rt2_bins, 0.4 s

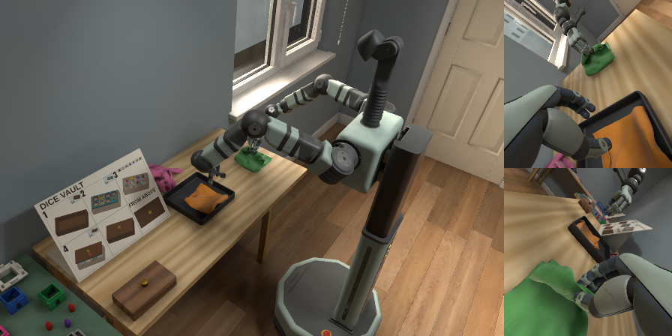R 557 -63 68, 0 26 -97, 5 97 26, 1, tips 13 34 103, 20 47 105, 5 47 104, -8 37 47. L 518 291 144, 3 -8 -100, -34 94 -8, 40, tips 13 -13 105, 20 -66 105, 5 -66 106, -8 -34 55. Base. Camera -263 1276 1194, 41 -67 -62, -82 -57 8

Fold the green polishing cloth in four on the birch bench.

0 129 113 114 138 127 127 254 128 128 128 128 128 128 128 128 128 128 128 128 128 128 128 128 128 128 129 128 128 128 128 128 128 128 128 128 128 128 128 128 128 128
